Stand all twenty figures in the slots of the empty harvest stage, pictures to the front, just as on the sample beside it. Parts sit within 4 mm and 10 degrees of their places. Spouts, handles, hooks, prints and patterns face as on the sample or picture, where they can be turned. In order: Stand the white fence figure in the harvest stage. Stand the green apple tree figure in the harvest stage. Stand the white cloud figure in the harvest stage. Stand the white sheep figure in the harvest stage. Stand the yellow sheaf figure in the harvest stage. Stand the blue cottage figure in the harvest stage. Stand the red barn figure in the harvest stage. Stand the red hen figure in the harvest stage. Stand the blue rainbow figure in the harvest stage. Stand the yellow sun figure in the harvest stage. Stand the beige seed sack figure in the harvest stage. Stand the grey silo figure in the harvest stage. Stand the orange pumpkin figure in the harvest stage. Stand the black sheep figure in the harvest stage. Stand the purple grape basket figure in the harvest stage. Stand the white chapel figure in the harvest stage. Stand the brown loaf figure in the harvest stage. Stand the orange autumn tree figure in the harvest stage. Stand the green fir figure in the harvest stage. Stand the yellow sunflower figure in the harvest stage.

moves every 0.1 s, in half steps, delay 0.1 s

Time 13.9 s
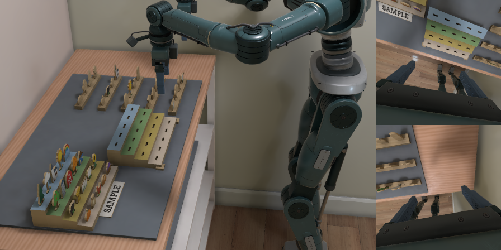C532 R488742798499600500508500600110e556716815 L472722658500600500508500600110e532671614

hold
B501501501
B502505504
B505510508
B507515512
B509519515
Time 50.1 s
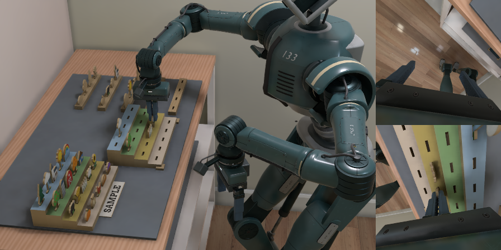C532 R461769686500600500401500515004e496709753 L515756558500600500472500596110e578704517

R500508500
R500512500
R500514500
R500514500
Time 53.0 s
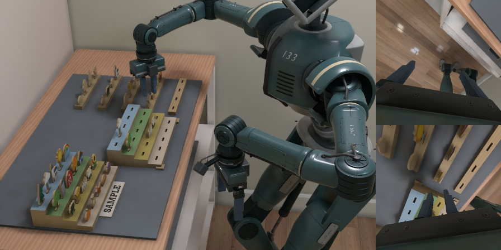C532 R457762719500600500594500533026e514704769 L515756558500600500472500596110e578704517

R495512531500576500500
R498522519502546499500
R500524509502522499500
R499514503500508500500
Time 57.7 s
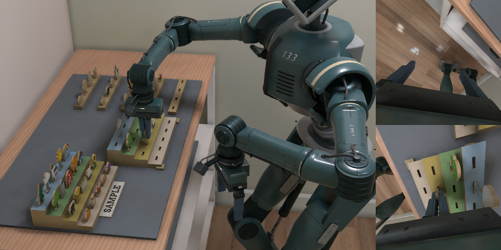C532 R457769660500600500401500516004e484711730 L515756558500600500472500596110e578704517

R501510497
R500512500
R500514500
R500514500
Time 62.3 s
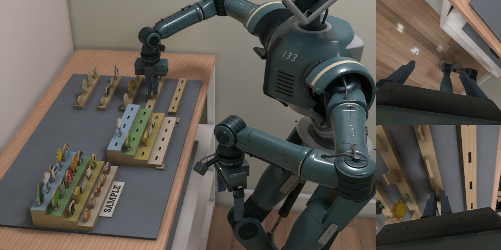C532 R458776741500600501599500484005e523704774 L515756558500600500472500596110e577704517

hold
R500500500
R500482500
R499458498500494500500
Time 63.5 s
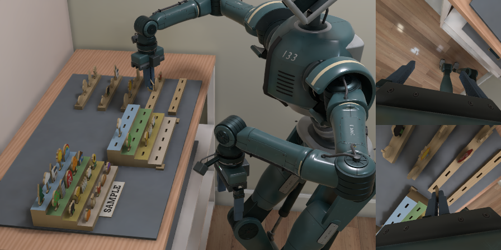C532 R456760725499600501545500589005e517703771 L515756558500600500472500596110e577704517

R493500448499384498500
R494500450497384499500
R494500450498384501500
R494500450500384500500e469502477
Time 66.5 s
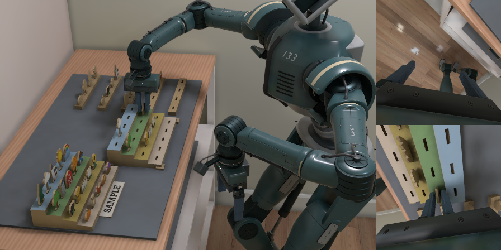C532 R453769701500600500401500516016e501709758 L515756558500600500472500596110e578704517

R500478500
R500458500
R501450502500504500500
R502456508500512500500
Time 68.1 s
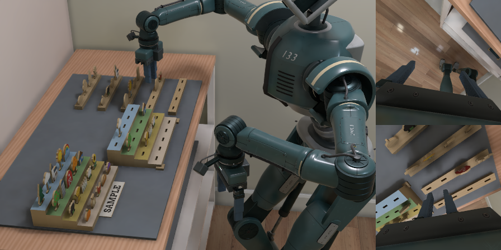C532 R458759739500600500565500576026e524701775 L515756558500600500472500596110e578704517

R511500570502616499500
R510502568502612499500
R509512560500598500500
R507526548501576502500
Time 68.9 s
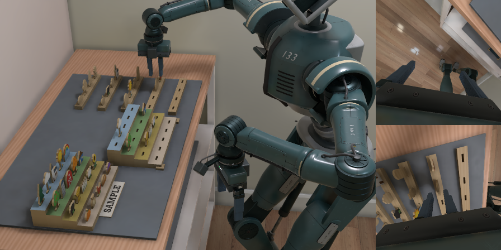C532 R461766757500600500599500484026e532699778 L515756558500600500472500596110e578704517

hold
hold
hold
R500520500
R500540500
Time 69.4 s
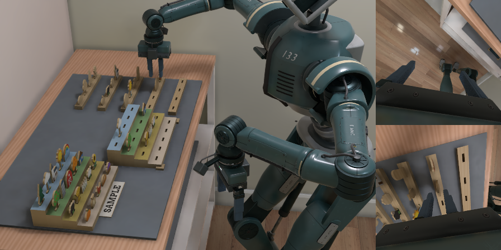C532 R461766757500600500599500484026e532699778 L515756558500600500472500596110e578704517

R500548500
R500540500500500500490
R501526502
R501514502502500499480
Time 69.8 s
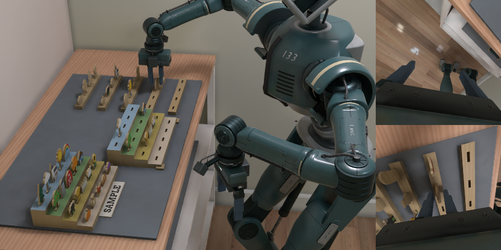C532 R461776757500600500599500485016e530700777 L515756558500600500472500596110e578704517

R500506500
hold
hold
R499498498
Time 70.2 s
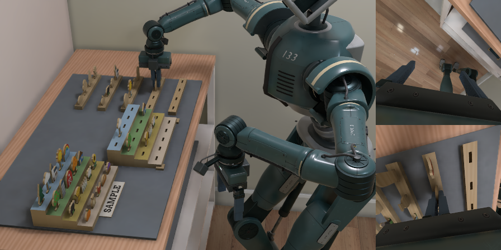C532 R461777757500600501599500485004e530701777 L515756558500600500472500596110e578704517

R499480498
R499456494498496501500
R496424478498476501500
R494404459500454500500
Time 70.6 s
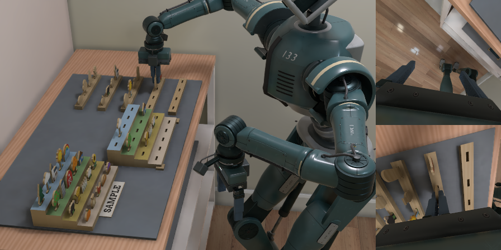C532 R460768755500600500600500492004e531699778 L515756558500600500472500596110e578704517

R490412432500424500500
R486436409500402500500
R484468397499388498500e444510476 Le499500498
R483490395499386498500e439508474
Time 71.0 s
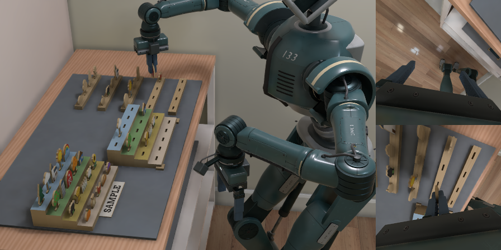C532 R458754738500600500584500555004e523701775 L515756558500600500472500596110e577704517

R483500395500384500500
R484502397500384500500
R486500396500384500500
R485500394497384499500
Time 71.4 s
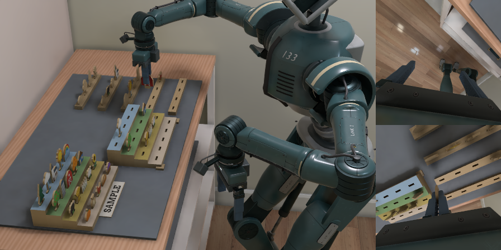C532 R454753716500600500514500599004e510703766 L515756558500600500472500596110e577704517

R483500395497386499500e437504446
R483502395498386501500
R483504395499384503500
R484512397500386500500
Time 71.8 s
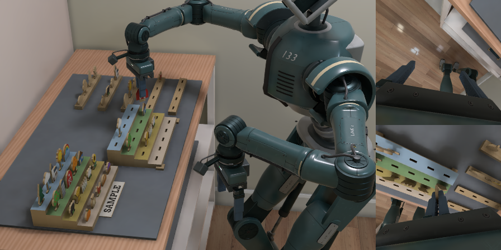C532 R451754693500600499435500576004e496705753 L515756558500600500472500596110e577704517

R487532407500396500500
R489554421500410500500
R493556448498438501500
R497542470498466501500e490510478
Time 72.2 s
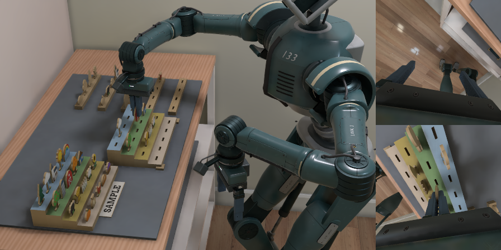C532 R449763676500600500402500522004e488709740 L515756558500600500472500596110e577704517

R499522489498486501500
R498506496
hold
R500500500
hold
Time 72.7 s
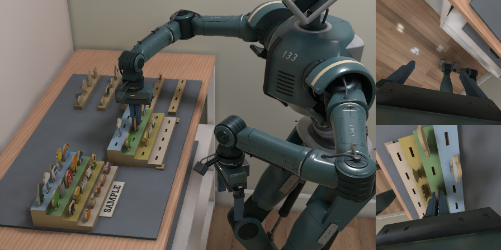C532 R448766675500600499401500516004e488710739 L515756558500600500472500596110e578704517

hold
R500504500
R500506500
R500510500
R498512501
R500514500
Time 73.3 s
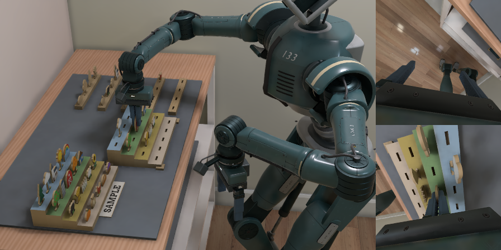C532 R448767675500600499401500516004e488710739 L515756558500600500472500596110e578704517

R500512500
R500508500
hold
hold
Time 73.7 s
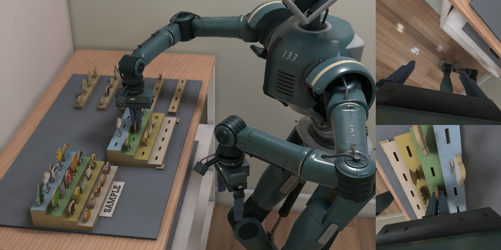C532 R448769675500600499401500516004e488711739 L515756558500600500472500596110e578704517

R500502500500500500511
hold
R500500500
hold
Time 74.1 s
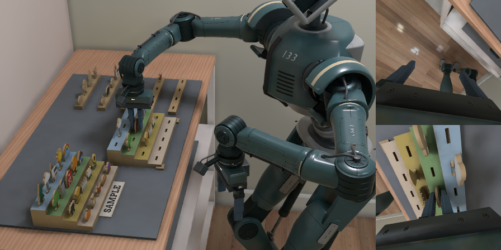C532 R448770675500600499401500516015e488711739 L515756558500600500472500596110e578704517

R500496500
R500478500
R500456500
R500438504
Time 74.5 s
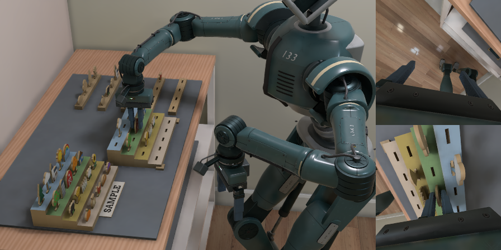C532 R448766675500600499401500516015e488710739 L515756558500600500472500596110e578704517

R502432513500500500511
R505454539
R512480572
R516498603
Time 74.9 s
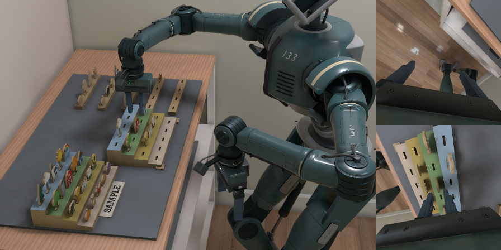C532 R449755681500600499401500516026e491706746 L515756558500600500472500596110e578704517

R519500624
R520500635e576484586
R520500635e582480579
R520500635
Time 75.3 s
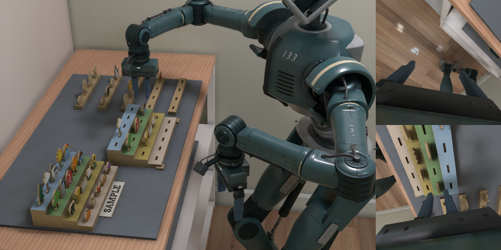C532 R453755707500600499401500516026e507703764 L515756558500600500472500596110e578704517

R521502634
R521500634
R520502635
R520506635
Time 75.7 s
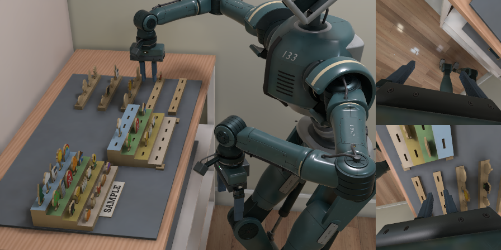C532 R458755735500600499401500516026e524700775 L515756558500600500472500596110e578704517

R521516632
R520540626
R517560616
R513558587
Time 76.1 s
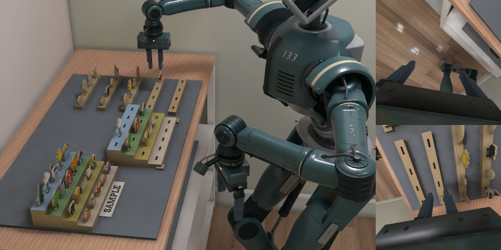C532 R462761763500600499401500516026e535698779 L515756558500600500472500596110e578704517

R508542554
R505524524
hold
R500502500
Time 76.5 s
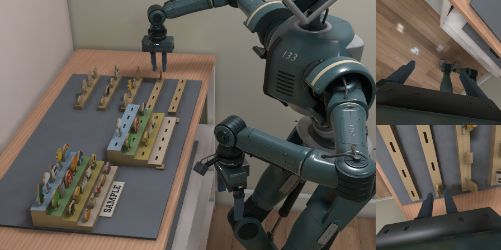C532 R463769773500600499401500516026e536698779 L515756558500600500472500596110e578704517

hold
hold
R500524500
R500544500502500499489
R500540500
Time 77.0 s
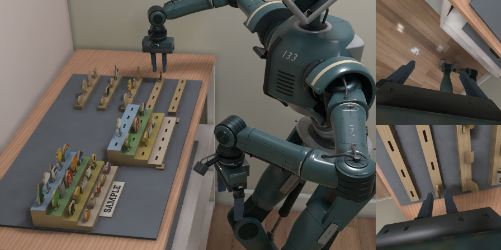C532 R463773773500600499401500516026e535698779 L515756558500600500472500596110e578704517

R500522500500500500476
R501508502
hold
hold
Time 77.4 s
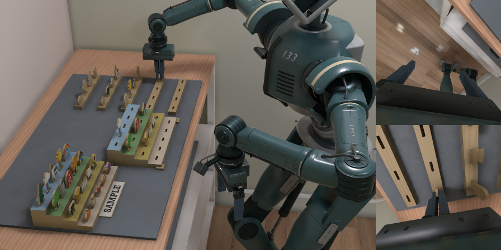C532 R463777773500600499401500516004e534699779 L515756558500600500472500596110e578704517

R500498500
R499480498
R499458494
R502444472
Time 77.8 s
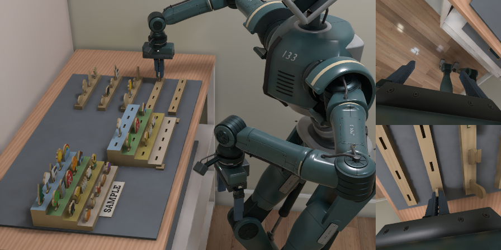C532 R463772773500600500401500516004e535698779 L515756558500600500472500596110e577704517

R503446445
R504466410
R506488382
R508498368
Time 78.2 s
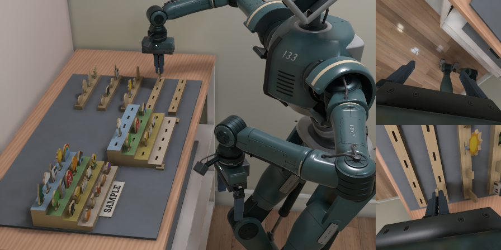C532 R464765755500600500401500516004e534698779 L515756558500600500472500596110e577704517

R507500366
R506500364
R508502363e434518474
R508500363e426516465
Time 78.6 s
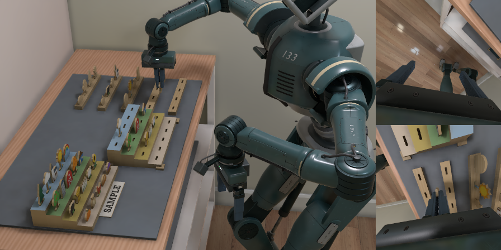C532 R466765726500600500401500516004e523702774 L515756558500600500472500596110e577704517

R506500364
R506500364
R509500365
R509500365
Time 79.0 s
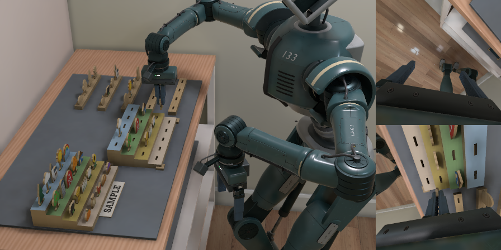C532 R468765698500600500401500516004e505706762 L515756558500600500472500596110e577704517

R507502370e421516413
R505514389e437512424
R504528416
R504538452
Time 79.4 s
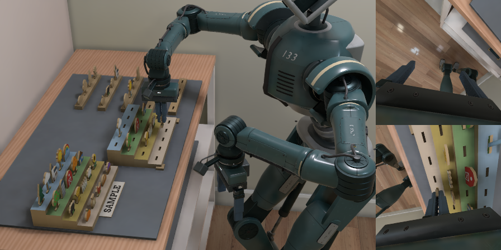C532 R469768674500600500401500516004e491710746 L515756558500600500472500596110e577705517

R502536481
R501522497
R498508501
hold
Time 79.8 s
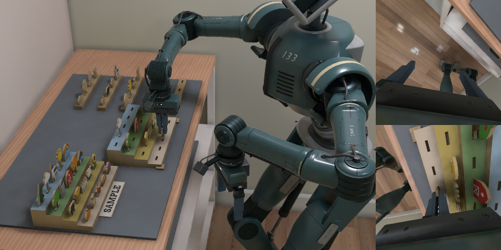C532 R469773672500600499401500516004e490713744 L515756558500600500472500596110e577705517

hold
hold
R500504500
R500508500
R500510500
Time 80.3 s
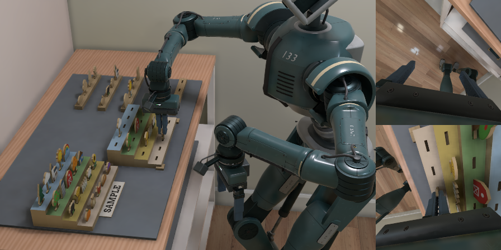C532 R469773672500600499401500516004e490713744 L515756558500600500472500596110e578705517

R498512501
R500514500
R500514500
R500508500
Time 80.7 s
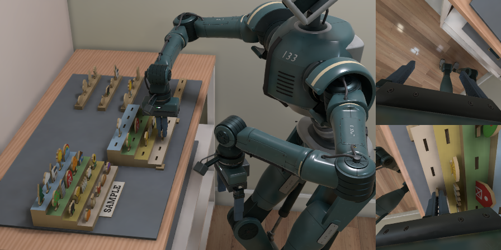C532 R469776672500600499401500516004e491714743 L515756558500600500472500596110e578705517

hold
hold
R500502500500500500511
hold
hold
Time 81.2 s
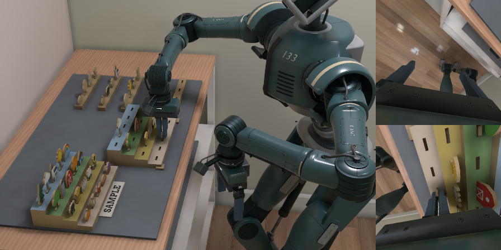C532 R469776672500600500401500516014e491714743 L515756558500600500472500596110e577705517

hold
R500488500
R500468500
R495442504500508500500
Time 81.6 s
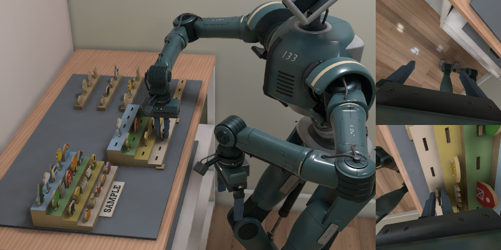C532 R469775672500600499401500516015e490713744 L515756558500600500472500596110e577705517

R491418513500522500500
R483424530500546500511
R472452549500576500500
R461480563502598499500e524486537
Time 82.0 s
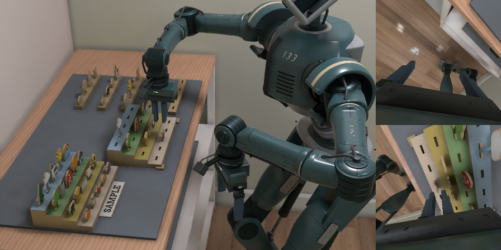C532 R466760676500600499408500539025e493708748 L515756558500600500472500596110e577705517

R457494569502610499500e527490538
R457500572500614500500e528492535
R457502573501616502500e527494534
R456500574503616501500
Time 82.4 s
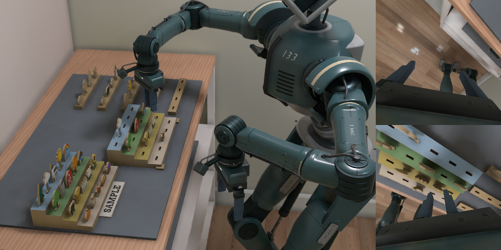C532 R457759691500600499465501594026e498706755 L515756558500600500472500596110e578704517

R457500572502616499500
R457500572500616500500
R457502572501616502500
R457500572501616502500
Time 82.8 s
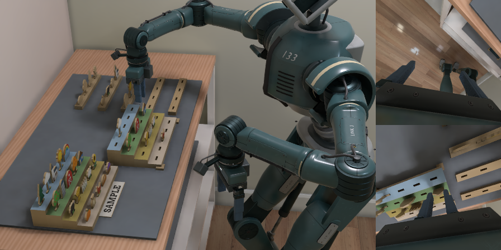C532 R447759708500600500556500583026e502706759 L515756558500600500472500596110e578704517

R458500571500616500500e509494509
R458508571500612500500e508494507
R459520568503606501500e500502500
R468532555503588501500e499510498
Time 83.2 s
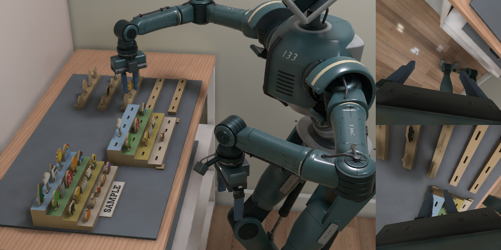C532 R439760721500600500597500524026e503706761 L515756558500600500472500596110e578704517

R478536537500560500500e499508498
R488528521500534500500
R494514507501514502500
hold
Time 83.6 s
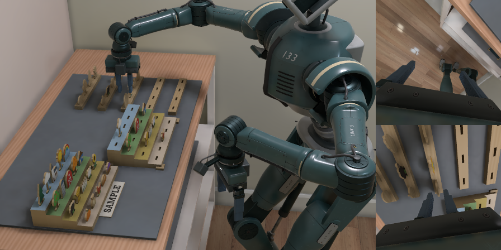C532 R435766728500600500599500484026e503707760 L515756558500600500472500596110e578705517

hold
hold
hold
R500520500
